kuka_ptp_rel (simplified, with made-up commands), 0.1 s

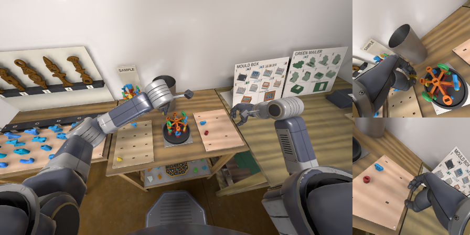R joints 79 47 -65 112 49 -86 4, 454 -329 112, 0 0 -100, 99 13 0, 33, tips 15 23 124, 24 71 125, 7 71 125, -10 40 66, -21 39 60. L joints 15 66 -68 102 30 -107 71, 494 31 154, -1 0 -100, -99 -13 1, 4, tips 15 -36 124, 23 -55 125, 6 -55 125, -10 -41 57, -22 -41 52. Torso joints 639. Base. Head -3 52. Camera 109 -5 593, 62 -3 -79, -5 -100 0

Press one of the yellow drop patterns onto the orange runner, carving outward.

R: PTP_REL {A1 -0.04, A2 0.05, A3 0.04, A4 0.02, A5 0.03, A6 -0.04, A7 0.05}
R: GRIP(32.8)
L: PTP_REL {A1 -2.91, A2 1.02, A3 0.23, A4 -3.22, A5 -0.07, A6 0.71, A7 0.57}
L: GRIP(0.0)
